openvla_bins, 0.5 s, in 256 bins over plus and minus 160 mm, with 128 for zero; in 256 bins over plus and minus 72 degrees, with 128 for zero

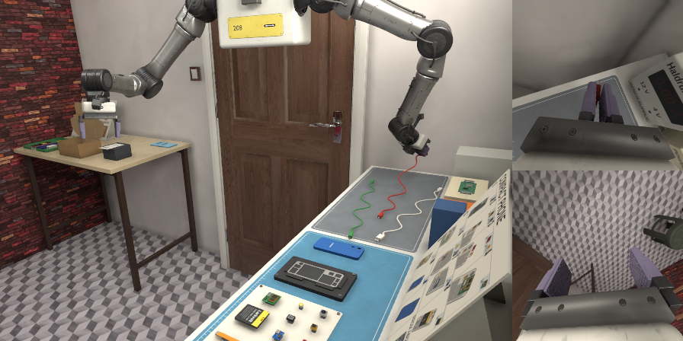R -511 -119 1205, 0 99 15, -86 8 -50, 94. L 657 -78 1445, 71 44 55, 49 25 -83, 10. Base. Camera 523, -5 -95 -32

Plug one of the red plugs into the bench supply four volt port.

128 128 128 128 128 128 255 141 149 71 131 182 146 1 128 128 128
